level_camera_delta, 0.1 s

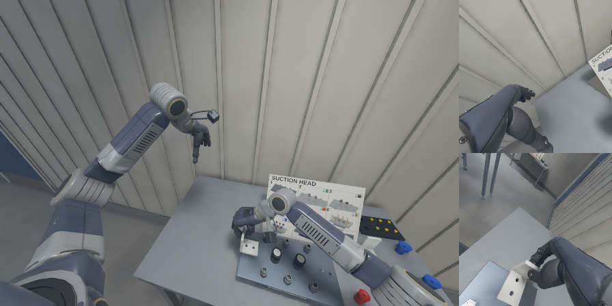R 51 581 327, 1 100 -1, -97 1 26, 4, tips 15 36 125, 24 55 126, 7 55 125, -10 42 56, -22 42 51. L -102 300 482, 0 100 0, -25 0 -97, 96, tips 15 12 123, 21 -106 124, 4 -106 125, -13 -107 122, -28 -104 102. Base. Camera 767, 0 54 84, 100 0 0

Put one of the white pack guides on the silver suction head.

R502506500501500500496t502513496i499494497m499495498r500501499l501499501 L501500500500500500500 B500500500
